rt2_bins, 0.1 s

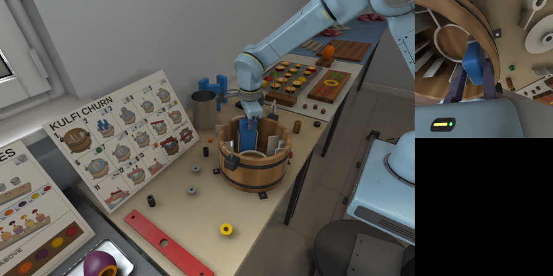R 541 186 139, 0 1 -100, 71 -71 0, 31. Base. Camera 240 742 564, 52 -59 -62, -78 -62 -6

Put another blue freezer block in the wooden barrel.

0 129 127 136 128 128 128 144 128 128 128
